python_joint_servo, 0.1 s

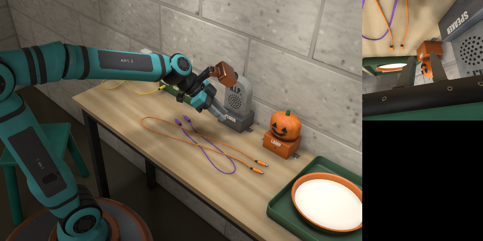R joints 20 -17 127 -49 44 75, 509 -283 116, 30 -66 -69, 91 41 0, 28. Camera -369 -791 871, 62 49 -61, 61 -79 0
arm.servo_j([0.342, -0.289, 2.222, -0.849, 0.769, 1.301])
arm.gripper.move(0.028)

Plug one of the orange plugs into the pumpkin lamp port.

arm.servo_j([0.449, -0.222, 2.203, -0.909, 0.759, 1.382])
